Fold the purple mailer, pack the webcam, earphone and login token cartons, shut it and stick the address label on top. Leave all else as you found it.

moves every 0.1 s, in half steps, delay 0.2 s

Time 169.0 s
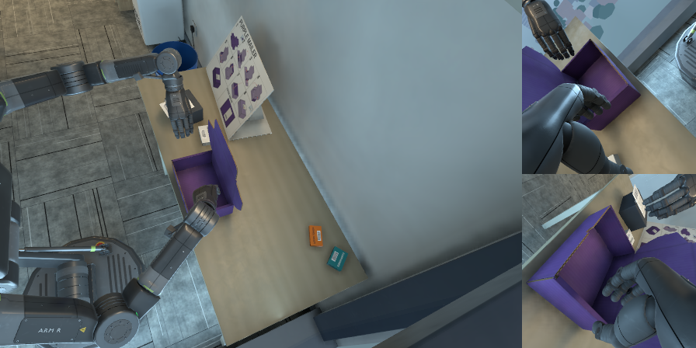C559 R493743355537592515460501592035t515522625i521572625m504572625r487573621l473574609e443714267 L457733428502599512472489596084t515503624i521404625m504404625r487403622l472402606e379697435

hold
hold
R498498497 L505492509498486489500t500496500i500504500m500504500r500504500l500501500e480498510
L513488518497470476500t500492501m500502500l500503501
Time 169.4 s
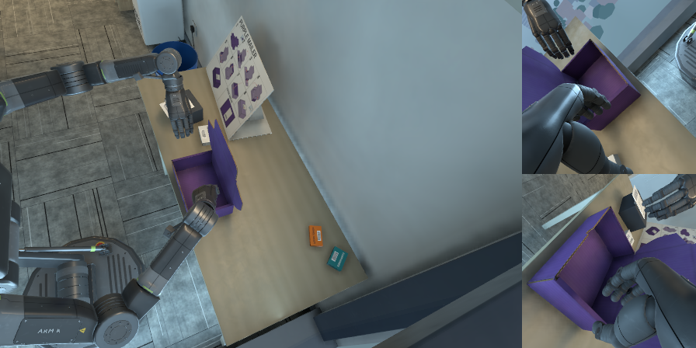C559 R492742355537592515460501592035t515522625i521572625m504572625r487573621l473574609e443714266 L457733428502599512472489596084t515503624i521404625m504404625r487403622l472402606e379697435

L512494523494460468500t500498500i500501500m500502500r500501500l500498499
L510508520493456466500t500495500i500502500m500502500r500501500l500502501
L513516520492452465500t500502499i500501500m500501500l501504502
R501498497 L517520520491452463500i500501500l501503502
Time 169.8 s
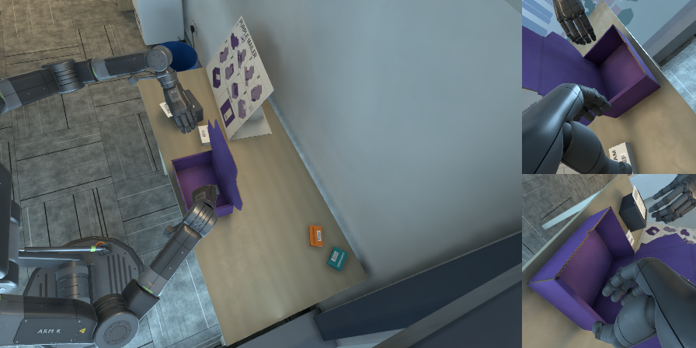C559 R492742355537592515460501592035t515522625i521572625m504572625r487573621l473574609e443714266 L460732432516598511451498587077t515498625i521406625m504406625r487406622l472403606e371698438

L518522522493452462500t500503500
L518522522494452464500l500499500
L520522518493452466500
L524522516491452475500
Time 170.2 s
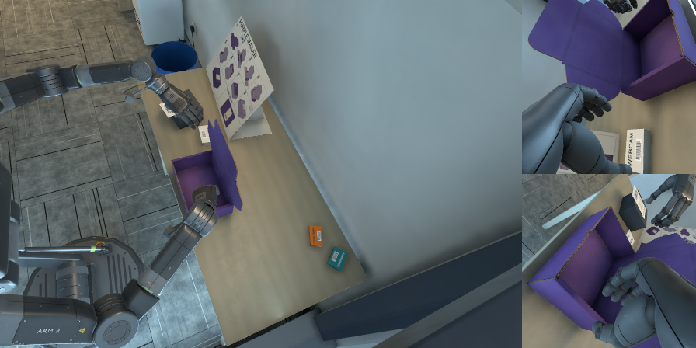C559 R492742355537592515460501592035t515522625i521572625m504572625r487573621l473574609e443714266 L464736437534593513429516568077t515499624i521408625m504407625r487407622l473407608e357706439

L527522514485452495500
L532520513480454513500
L536520513475454525500
L536520513475452527500
